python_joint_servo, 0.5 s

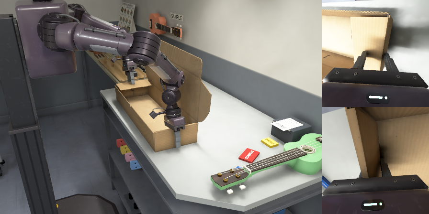R joints 83 42 -122 85 -62 -11 137, 465 -314 20, -1 -22 -97, 3 97 -22, 26. L joints 87 60 -112 89 -57 16 118, 479 297 102, -1 -33 -95, 3 95 -33, 48. Torso joints 807. Base. Camera -23 -1274 683, 37 83 -41, 91 -41 -2
right.servo_j([1.451, 0.728, -2.128, 1.482, -1.090, -0.192, 2.392])
right.gripper.move(0.026)
left.servo_j([1.527, 1.054, -1.960, 1.552, -0.988, 0.277, 2.062])
left.gripper.move(0.048)
torso.move(0.807)
base.move(0.000, 0.000, 0.000)

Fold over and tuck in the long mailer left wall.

right.servo_j([1.430, 0.714, -2.136, 1.452, -1.071, -0.189, 2.381])
right.gripper.move(0.024)
left.servo_j([1.500, 0.980, -1.977, 1.542, -0.999, 0.154, 2.114])
left.gripper.move(0.036)
torso.move(0.806)
